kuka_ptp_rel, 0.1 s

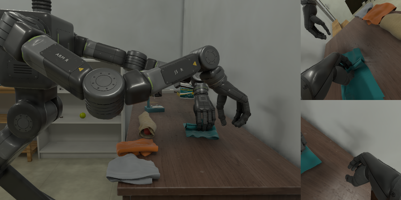R joints 61 27 -43 74 40 -73 25, 655 -202 903, 0 5 -100, 100 7 0, 20, tips 15 29 125, 21 64 125, 4 65 125, -13 64 122, -28 67 109. L joints 77 1 -77 19 112 -70 -83, 614 25 813, 0 -2 -100, 0 100 -2, 4, tips 17 -44 119, 20 -61 123, 4 -65 123, -13 -65 122, -28 -67 110. Torso joints 281. Base. Camera 379 -937 1108, 3 98 -18, 100 -3 1

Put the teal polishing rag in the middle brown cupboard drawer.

R: GRIP(19.8)
L: GRIP(11.1)
L: SET_index({index_x 1.0, index_y -1.3, index_z 0.5})
